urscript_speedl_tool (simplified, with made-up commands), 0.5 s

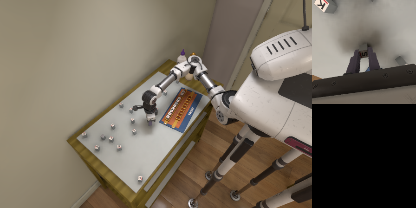R -29 919 633, 0 100 0, -20 0 98, 19. Base. Camera 967, 1 76 65, 100 -1 0

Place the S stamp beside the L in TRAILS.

speedl(in_tool([-0.090, 0.068, -0.095, 0.00, -0.01, -0.25]), a=5)
rq_move(254)
set_base([0.000, 0.000, 0.000])
